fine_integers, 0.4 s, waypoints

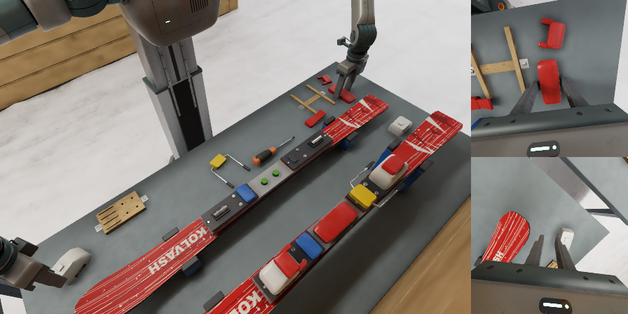R 448 -642 146, 0 0 -100, -87 -49 1, 29. L 401 529 15, 0 0 -100, -1 100 0, 63. Base. Camera 833 -361 801, -48 33 -81, 62 78 -4
44769,-64206,14586,27067,-15864,-43,2946,40081,52894,1491,86,-31369,13,6344,0,0,0

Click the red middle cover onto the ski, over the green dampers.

44741,-64207,14597,27074,-15867,-47,2946,40057,52979,1704,86,-31409,25,3863,1,-4,2
